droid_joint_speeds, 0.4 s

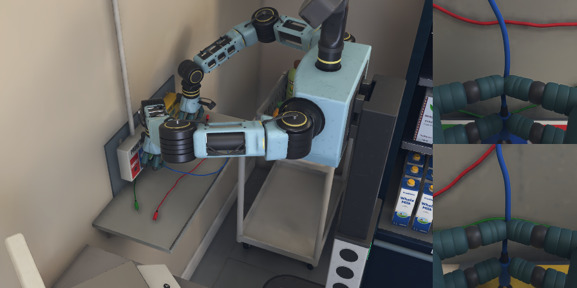R joints 91 25 -111 82 92 -69 -33, 522 -101 63, 3 0 -100, 0 100 0, 0, tips 19 -5 108, 19 6 108, -19 9 108, -19 -10 107. L joints 90 31 -109 84 91 -71 -37, 523 140 64, 2 0 -100, 0 100 0, 0, tips 19 5 109, 19 -6 109, -19 -9 108, -19 9 108. Torso joints 852. Camera -161 1224 1152, 32 -72 -62, -92 -40 -1

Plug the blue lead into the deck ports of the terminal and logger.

[-0.05, -0.09, 0.03, -0.22, 0.05, -0.03, -0.16, 1.00, 0.000, 0.000, 0.000, 0.000, 0.000, 0.000, 0.000, 0.000, 0.000, 0.000, 0.000, 0.000, -0.04, -0.08, 0.03, -0.21, 0.04, -0.02, -0.13, 1.00, 0.000, 0.000, 0.000, 0.000, 0.003, -0.001, 0.000, 0.000, 0.000, 0.000, 0.000, 0.000, 0.000]
